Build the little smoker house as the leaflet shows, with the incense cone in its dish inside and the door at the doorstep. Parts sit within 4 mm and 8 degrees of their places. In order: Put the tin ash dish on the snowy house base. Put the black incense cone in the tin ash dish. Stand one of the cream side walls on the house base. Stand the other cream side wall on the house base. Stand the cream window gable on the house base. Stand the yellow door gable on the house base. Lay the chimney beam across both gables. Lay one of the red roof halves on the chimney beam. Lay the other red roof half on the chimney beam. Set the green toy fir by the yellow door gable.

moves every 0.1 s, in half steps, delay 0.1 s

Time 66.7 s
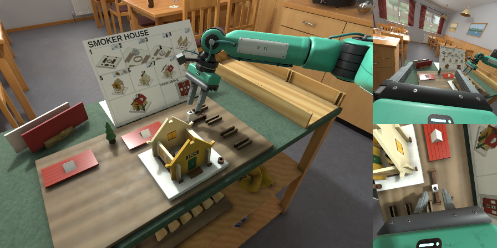C539 R504608404473595481443500582036e609560387 L436549278477506597597492524110e440570135

R487534491
R489534492
R494528492501500502500
R497520495
R499508498
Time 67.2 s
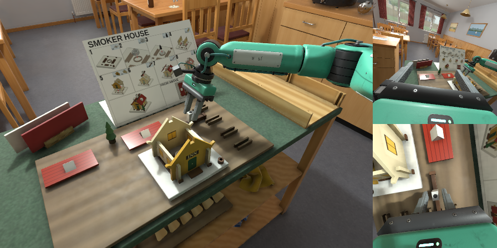C539 R501617401473594481443500582036e607563387 L436549278477506597597492524110e440570135

R499500498
hold
R502498499500500500473
R502498499
hold
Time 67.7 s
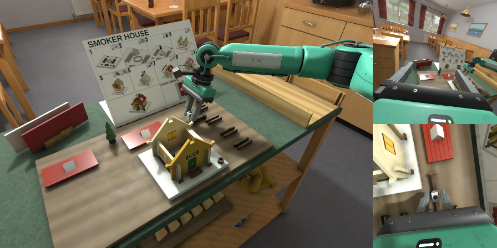C539 R501617401473594481443500582017e606564387 L436549278477506597597492524110e440570135

hold
R502496499500502500500
R501482497500506500500
R499468498500512500500
R498458492500522500500
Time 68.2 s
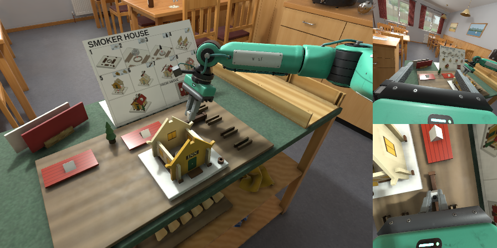C539 R501614401472594483447500585015e607563387 L436549278477506597597492524110e440570135

R497454484500532500500
R496454478500536500500
R496456473500536500500e508480503
R495460471500536500500
R495462469500536500500
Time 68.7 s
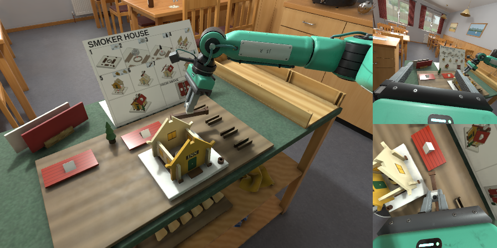C539 R500604396468594491473500596015e609559387 L436549278477506597597492524110e440570135

R494462468500536500500
R495462465500538500500
R495464465500538500500
R494466463500536500500
R496468462500536500500
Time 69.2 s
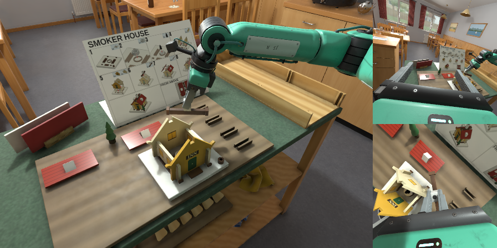C539 R498595388467594502507500600015e609556388 L436549278477506597597492524110e440570135

R496468462500536500500
R496468462500536500500
R495470460500538500500
R497472460500538500500
R497472460500536500500
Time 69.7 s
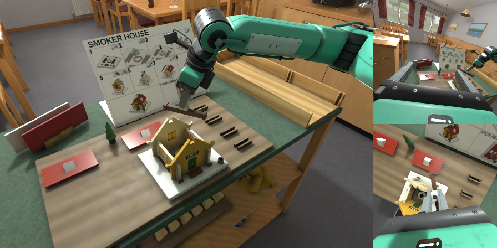C539 R497587378470594513540500592015e604554389 L436549278477506597597492524110e440570135

R496472458500536500500e461486503
R495474456500538500500e454484502
R495476456500538500500
R496480458500536500500
R498486459500534500500
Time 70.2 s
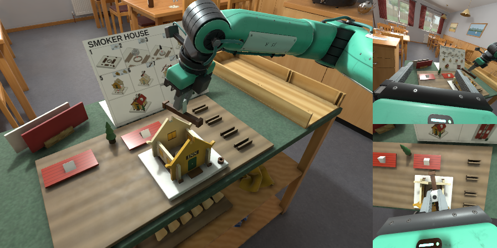C539 R495581367476594522568500573015e594550389 L436549278477506597597492524110e440570135

R498494463499528498500
R500506476499520498500
R501516488500512500500
R503512496
hold
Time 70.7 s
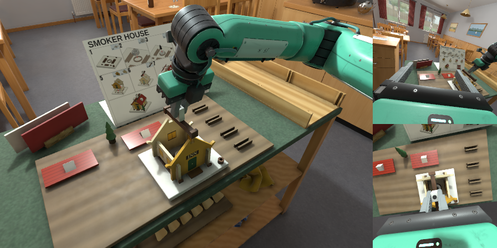C539 R495582360481595526581500558015e585551388 L435549278477506597597492524110e440570135

hold
hold
R500500500497502499500
R499504503493502494500
R500506504489502492500
R503506505490502493500
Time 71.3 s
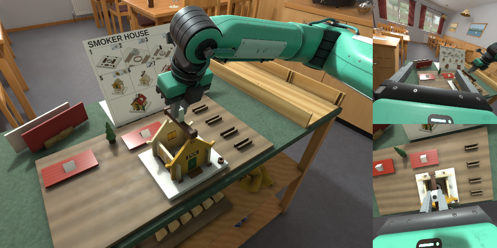C539 R494582361483596524582500557015e585551388 L436549278477506597597492524110e440570135

R503506501
R504508498498500501500
R503510496
R505510497
R505508497
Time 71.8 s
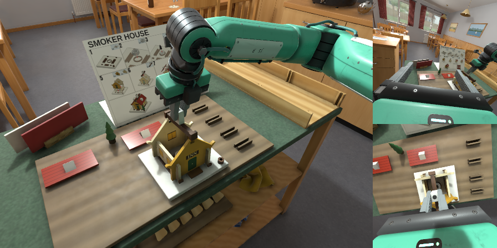C539 R494585361485597520582501557015e585553388 L436549278477506597597492524110e440570135

R504508498503500501500
R504508498506500504500
R504508498510500507500
R504508498510500507500
R501506497507500506500
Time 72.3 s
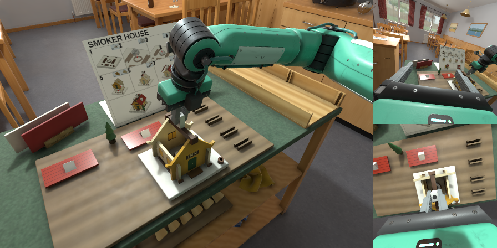C539 R495587361483596524582500557015e586554388 L435549278477506597597492524110e440570135

hold
hold
R502498499
hold
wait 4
R502500499497500499512
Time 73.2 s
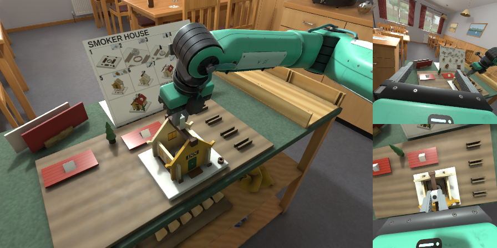C539 R495588360481595527582501557015e586554388 L436549278477506597597492524110e440570135

hold
R502498499500500500500
hold
R505484496
R509462491
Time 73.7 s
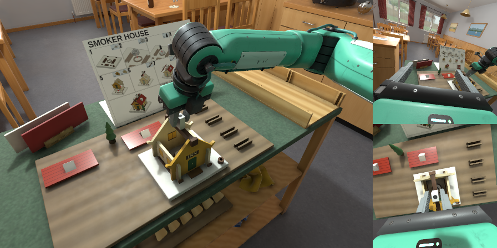C539 R495588360481595526582501557027e586554388 L435549278477506597597492524110e440570135

R498450496
R480456514497500499500
R455480536496500495500
R433504556493500494500
R424526564494500496500
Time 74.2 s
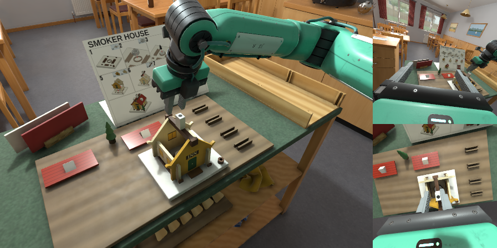C539 R489580365483596524582500557027e579551388 L436549278477506597597492524110e440570135

R425544566494500496500
R433558560496500495521
R441572554496500495500
R452586544495500498500
R465598534495500498500
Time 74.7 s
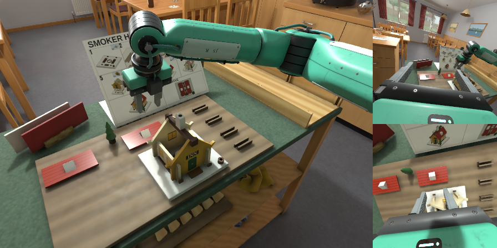C539 R470594380488598517582500557048e567557384 L435549278477506597597492524110e440570135

R480592523496500497500
R491574513
R499548507500500500500
hold
R503502501
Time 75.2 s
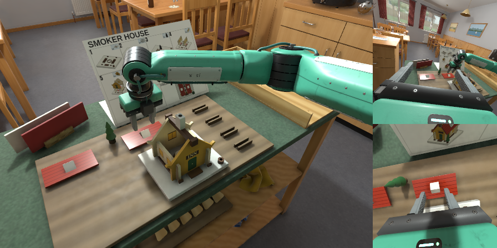C539 R465613385490598514582500557048e564563382 L435549278477506597597492524110e440570135

R502498499
hold
hold
hold
R503498501
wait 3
R501516502498500501500
R499532503
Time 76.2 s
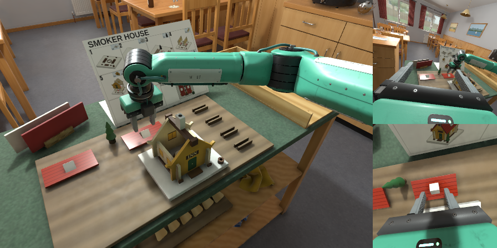C539 R465613385490598515582500557048e564564381 L435549278477506597597492524110e440570135

R499536503498500501500
R499528503
R501514502
hold
hold
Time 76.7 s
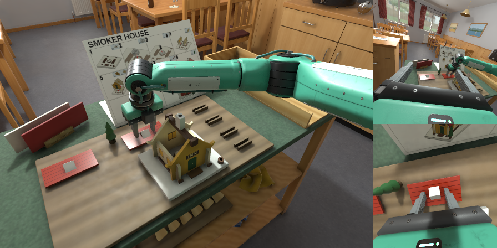C539 R464621386490599513582501557048e564567381 L435549278477506597597492524110e440570135

R504498498500500500471
hold
hold
hold
R502490499500496500500
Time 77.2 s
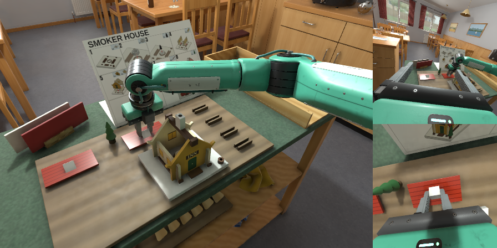C539 R465621386490599513582501557027e564567381 L435549278477506597597492524110e440570135

R502476499498492496500
R504464498498484492490
R504458494498476486500
R505456491496470482500
R502454490496468482500
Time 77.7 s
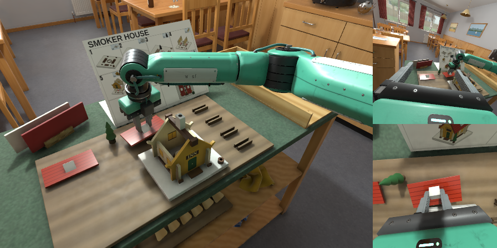C539 R465613385496599511573496568027e562563381 L436549278477506597597492524110e440570135

R502456486498468481500
R501456479498468481500
R502458477498468481500
R502460472496468482500
R502462472496468482500e465464487
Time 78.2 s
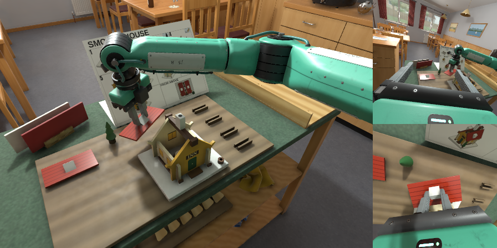C539 R465602380510599509548487587027e554555379 L435549278477506597597492524110e440570135

R503464468495468480500e465454486
R504466467496468482500e467450487
R507468463496468482500e469454486
R510470464498468481500e474454486 Le498502501
R512474464498468481500e474452483
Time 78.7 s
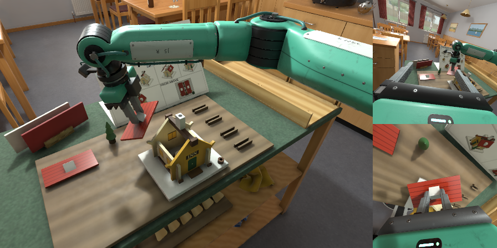C539 R466594372524596511518484597027e547544376 L435549278477506597597492524110e440570135

R516476464496468482500e480452485
R521480464496468482500e482458486
R526482466496468482500e485460487
R529486469496468482500e488462488
R534488469496468482500e492456488
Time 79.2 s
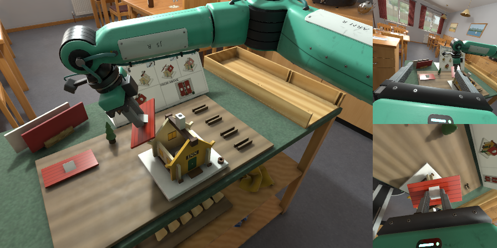C539 R471589361537591519482487598027e542529372 L435549278477506597597492524110e440570135

R539490471496468482500e493446486
R543494473496468482500e496450486
R544498477496468482500e499456487
R543506480496470482500e496464486
R538512482497472484500e493468486
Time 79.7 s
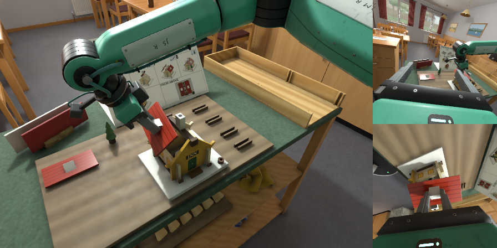C539 R481588355544585528455494589027e542518370 L435549278477506597597492524110e440570135

R528516489499478487500e491474485
R517518494498486492500e487486486
R508514498500494496500e489498492
R503506501499498498500e494502496
hold
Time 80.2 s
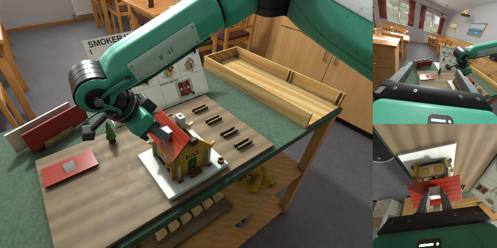C539 R486593353547582533442500582027e540513367 L435549278477506597597492524110e440570135

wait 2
R504500498
R503504496
R503508496501502502500
R504510498
R504510498
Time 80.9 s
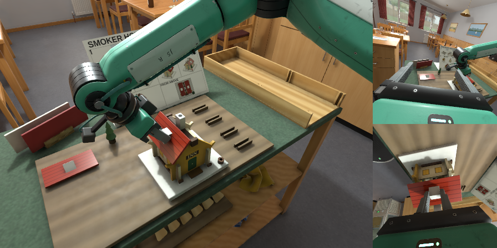C539 R485594352547582533443500582027e540513367 L435549278477506597597492524110e440570135

R502510499
R503510501
R503510501
R503508501
R503506501
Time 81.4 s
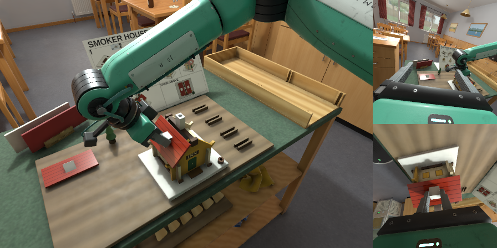C539 R486597352547582533443500582027e539515367 L435549278477506597597492524110e440570135

hold
hold
hold
R504496500
R507494501499498503500
R507496501
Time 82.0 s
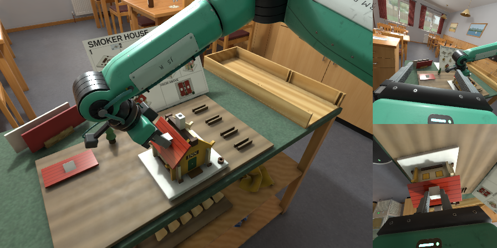C539 R486598352547582533443500582027e539515367 L435549278477506597597492524110e440570135

hold
R504502498
R502504499
R503506501
hold
